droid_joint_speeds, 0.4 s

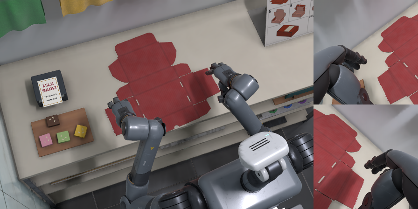R joints 5 11 -22 138 -4 -105 25, 458 -163 158, 0 0 -100, 100 0 0, 96, tips 17 -13 122, 29 106 123, 6 107 125, -18 107 121. L joints 12 20 -8 144 14 -115 25, 455 225 223, 0 0 -100, -100 0 0, 96, tips 17 13 122, 29 -106 123, 6 -107 125, -18 -107 121. Torso joints 697. Base. Camera -21 435 1779, 29 -20 -94, -42 -91 6

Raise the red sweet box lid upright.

[0.03, -0.01, 0.02, -0.01, 0.01, -0.03, -0.01, 0.00, 0.000, 0.000, 0.000, 0.000, 0.000, 0.000, 0.000, 0.000, 0.000, 0.000, 0.000, 0.000, 0.04, 0.00, 0.01, -0.01, 0.01, -0.03, 0.01, 0.00, 0.000, 0.000, 0.000, 0.000, 0.000, 0.000, 0.000, 0.000, 0.000, 0.000, 0.000, 0.000, -0.033, 0.000, 0.000, 0.000]
